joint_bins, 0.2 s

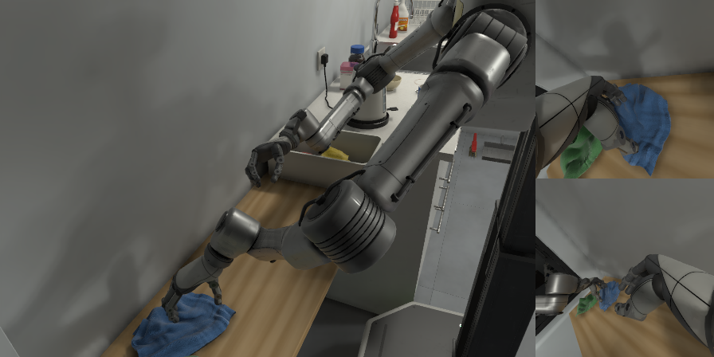R joints 42 28 -78 89 -4 -3 128, 541 153 211, -31 86 -40, 94 34 0, 26, tips 15 30 134, 25 72 136, 7 72 135, -11 73 131. L joints 29 64 -71 92 13 -56 110, 586 491 63, 2 2 -100, -77 -64 -3, 84, tips 10 -1 134, 25 -101 135, 7 -101 135, -11 -101 132. Torso joints 928. Camera 139 1014 818, 35 -77 -54, -92 -38 -6

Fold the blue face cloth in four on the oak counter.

128 128 128 128 128 128 128 64 128 128 128 128 128 128 128 128 128 128 128 128 126 127 129 124 126 129 130 207 128 128 128 128 128 128 128 128 128 128 128 128 128
